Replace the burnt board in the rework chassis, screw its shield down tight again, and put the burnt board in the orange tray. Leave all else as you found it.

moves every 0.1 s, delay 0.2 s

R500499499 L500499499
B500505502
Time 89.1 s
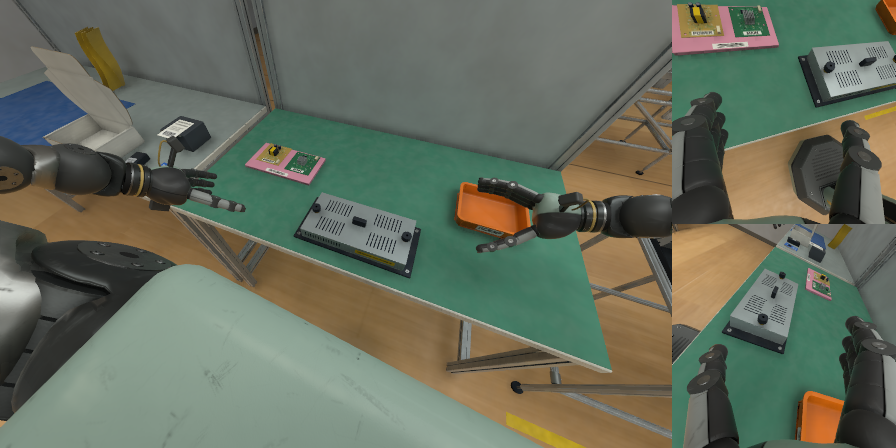C555 R586599329414540532514459590126t500425645i523574647m500574647r477574647e639573230 L432600344553572545575485435126t500576645i523426647m500426647r477426647e389488262 E526555

B499518506
B498534512
B498545516
B498549517
B498543515
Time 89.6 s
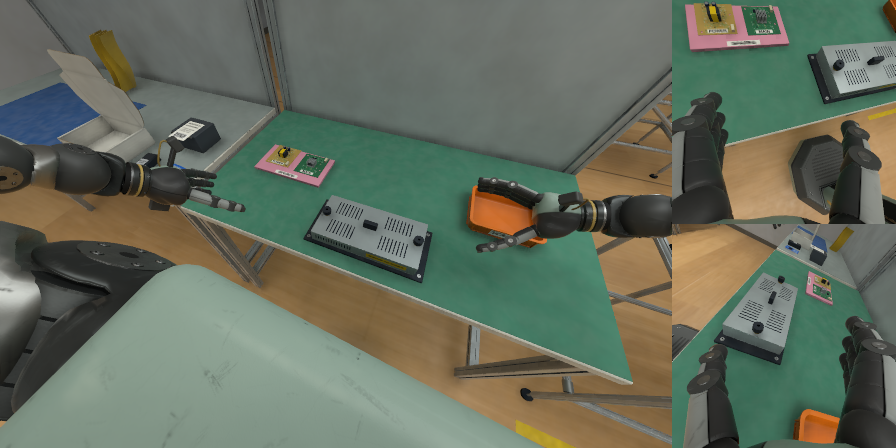C555 R585599329414540532514459590126t500425645i523574647m500574647r477574647e638573231 L431599344553572545575486435126t500576645i523426647m500426647r477426647e387488263 E526555

B499531511
B499513505
hold
hold
hold
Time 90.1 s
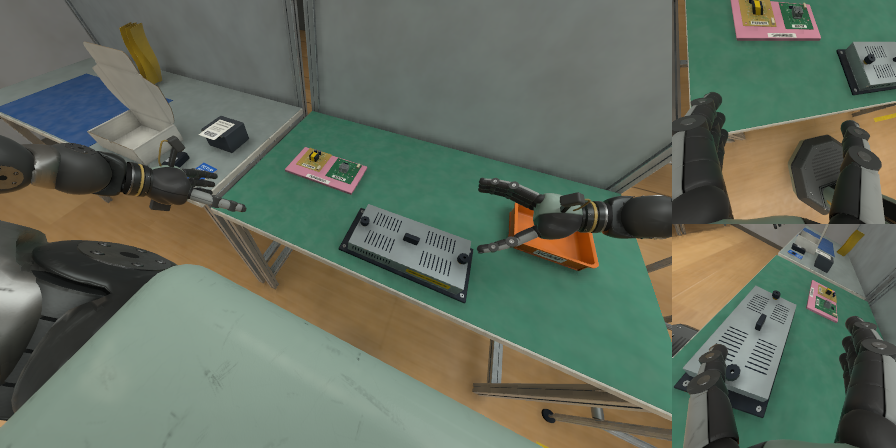C555 R587598328414540532514459590126t500425645i523574647m500574647r477574647e640573229 L433600343553572544574485435126t500576645i523426647m500426647r477426647e390488261 E526555

hold
hold
hold
hold
hold
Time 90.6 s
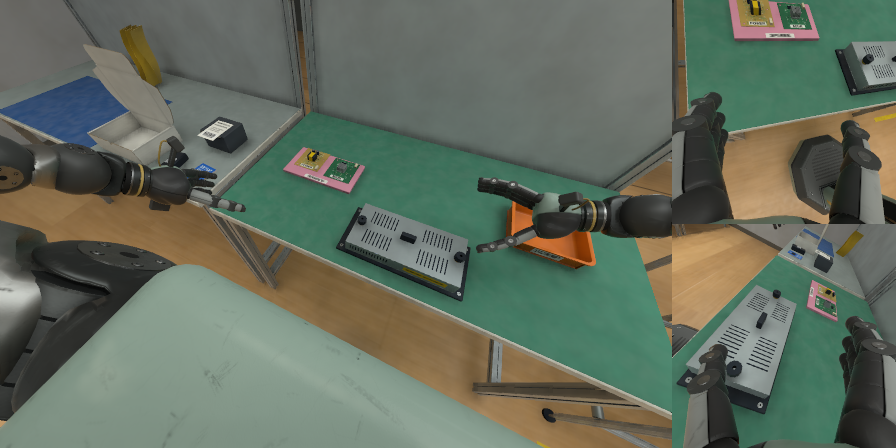C555 R586598329414540532514459590126t500425645i523574647m500574647r477574647e640573230 L432600344553572544575485435126t500576645i523426647m500426647r477426647e389488262 E526555

E493498
E471493
E441485
E417479
E411477
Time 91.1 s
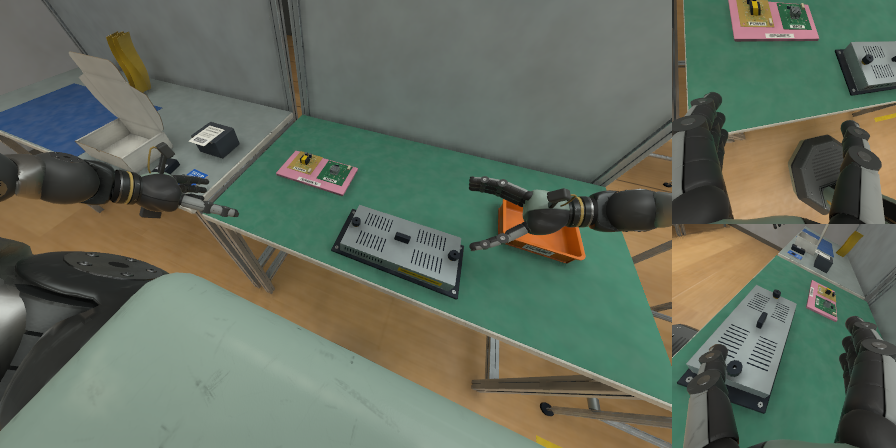C553 R576599336411540523505459591126t500425645i523574647m500574647r477574647e639574244 L421600336548572550581485443126t500576645i523426647m500426647r477426647e387489250 E520553

E429482
hold
hold
hold
hold
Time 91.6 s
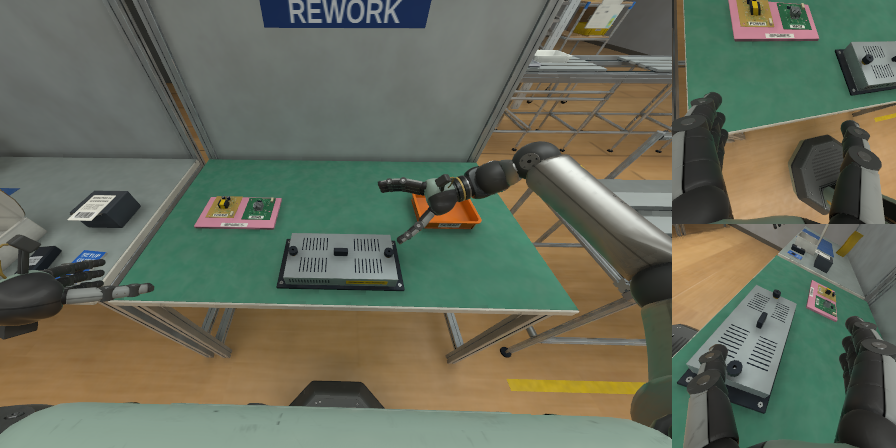C548 R537600354409540492474459588126t500425645i523574647m500574647r477574647e627575288 L392602301529572563595485473126t500576645i523426647m500426647r477426647e388490208 E500548

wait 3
Li500499500r500499500
Li500492496r500492496
Li500483492r500483492
Li500481489r500481489
hold
Li500491493r500491493
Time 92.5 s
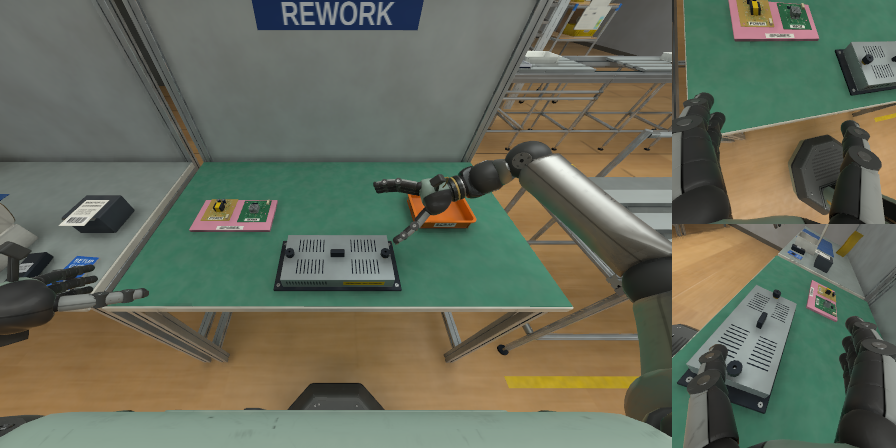C548 R536600354409540491474459587126t500425645i523574647m500574647r477574647e627575288 L391602301529572563595485474126t500576645i523411640m500426647r477411640e388490208 E500548

Li500493494r500493494
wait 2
Ri500502499r500502499 Li500495496r500495496
Ri500509496r500509496
Ri500514493r500514493
Ri500523487r500523487
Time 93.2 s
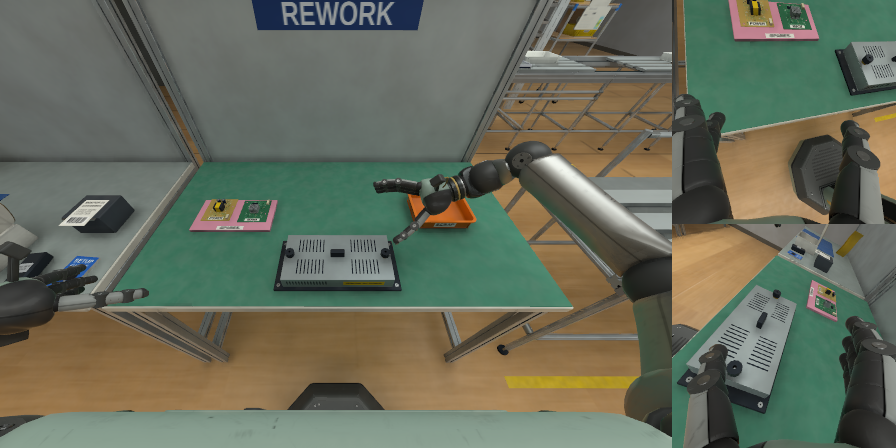C548 R536600354409540491474459587126t500425645i523576646m500574647r477576646e627575288 L391602301529572563595485474126t500576645i523405635m500426647r477405635e388490208 E500548

Ri500516490r500516490 Li500496497r500496497
Ri500513491r500513491
Ri500508493r500508493 Li500496497r500496497
Li500496496r500496496
hold
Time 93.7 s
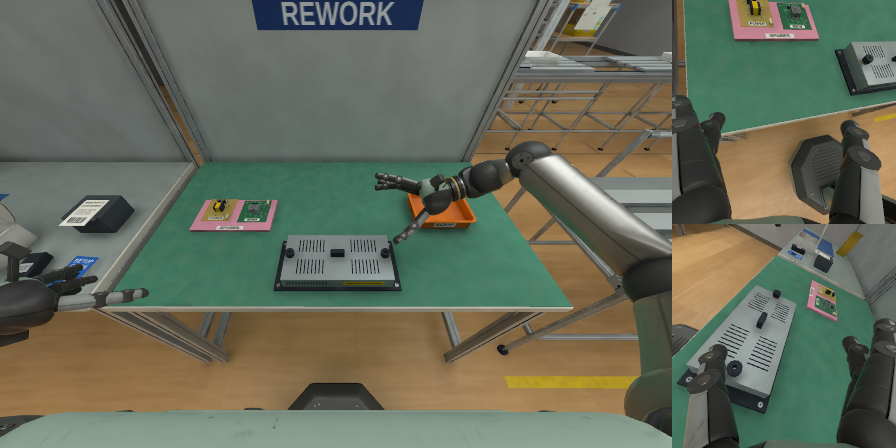C548 R536600354409540491474459587126t500424645i523597634m500574647r477597634e627575288 L391602301529572563595485474126t500576645i523401633m500426647r477401633e388490208 E500548

Rt500503500m500497500 L502499500500500499500t500497500m500503500
R500499498500500499500t500507500i500501499m500494500r500501499 L504499501500501497500t500494500m500507500
R500499498500500497500t500510500m500491500 L509500502499501494500t500491500m500510500
R500499497499501495500t500511500m500490500 L515500505499502490500t500489500m500511500
R500499497499501494500t500510500m500489500 L522500508498504487500t500490500m500511500
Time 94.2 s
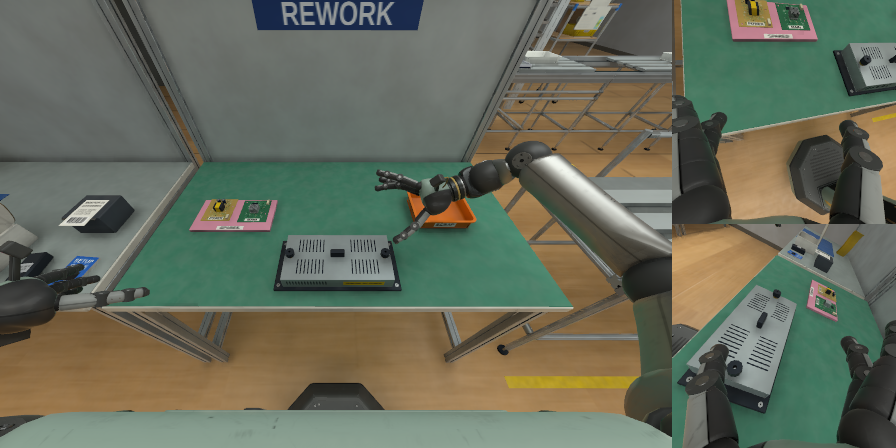C548 R536601354410542491473460587119t500430645i523602629m500568647r477602629e627575288 L393602302533571562594480473120t500570645i523402633m500433647r477402633e386491209 E500548

R500498496499501492500t500508500m500489500e502488503 L529500510497506484500t500492500m500511500
R500499495498501491500t500506499m500489499e502484504 L535500512497508483500t500494500m500511500
R500500495498502489500t500505499m500489499e501484504 L540500513497510483500t500494500m500511500
R500501495498502488500t500506500m500489500e500483504 L544500513496512483500t500494499m500511500
R501502495498502488500t500507500m500489500e499484505 L545500512495514485500t500493499m500511500
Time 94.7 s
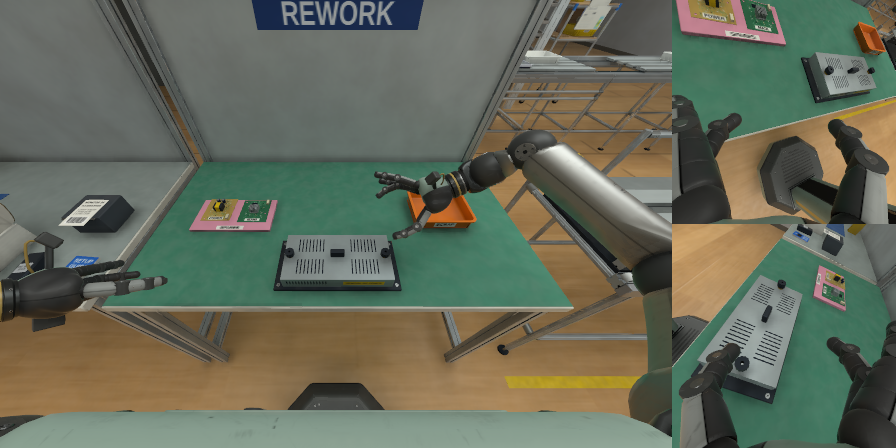C548 R536601352417555492470467589091t500442645i523602629m500551646r477602629e628569289 L411602308559561553580453464092t500559646i523402633m500449647r477402633e375501215 E500548

R500503494499502488500t500509500m500489500e499483506 L546500511496516488500t500492499m500511500
R500503494499502488500t500509500m500488500e498482506 L547500509496517490500t500491500m500512500
R501503495499503488500t500509500m500488500e497483507 L547499508496517492500t500491500m500512500
R500504494499503488500t500509500m500488500e496483508 L546499507497518495500t500491500m500512500
R500504494499502489500t500509500m500495500e495483508 L541499504498518498500t500491500m500505500e484555530
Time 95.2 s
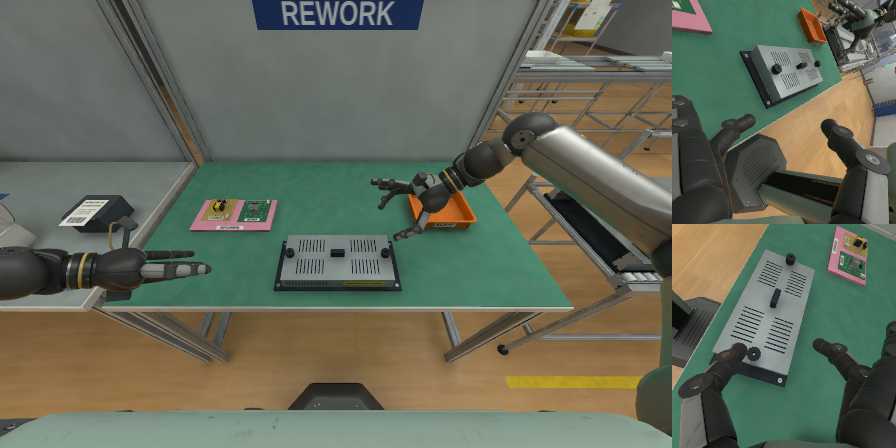C548 R537603350430571494467476591068t500451645i523602629m500537646r477602629e628559292 L435602313583549529556434450069t500550645i523402633m500463647r477402633e362520231 E500548

R500503495499502491500t500509500m500495500e495486507 L531499503499514501500t500491500m500505500e489562523
R500502496499502493500t500509500e495489506 L523498502500511502500t500490500e492569518
R500502496499501494500t500510500e495490505 L521498501500510502500t500489500e500582523
R500502497500501494500m500499500e495490506 L521499501499510503500t500496500e509583534
R500503497500502493500t500510498i500498502m500484496r500498502 L521500501499511505500t500490498i500497498m500516495r500497498
